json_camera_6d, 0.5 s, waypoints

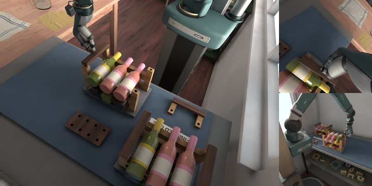R -184 -175 622, 42 74 53, -77 -2 63, 0, tips 17 45 120, 15 64 126, 7 44 74. Base. Camera 1427, 13 -58 -81
{"arm": {"position": [-0.184, -0.175, 0.622], "rotation": [-0.480, 0.674, -0.562, -0.773, -0.021, 0.635], "gripper": 0.000, "thumb": [0.017, 0.045, 0.120], "index": [0.015, 0.064, 0.126], "middle": [0.007, 0.044, 0.074]}, "base": [0.000, 0.000, 0.000]}

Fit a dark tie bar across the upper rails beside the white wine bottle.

{"arm": {"position": [-0.185, -0.175, 0.621], "rotation": [-0.481, 0.674, -0.560, -0.771, -0.022, 0.636], "gripper": 0.035, "thumb": [0.018, 0.010, 0.124], "index": [0.015, 0.081, 0.126], "middle": [0.007, 0.044, 0.073]}, "base": [0.000, 0.000, 0.000]}
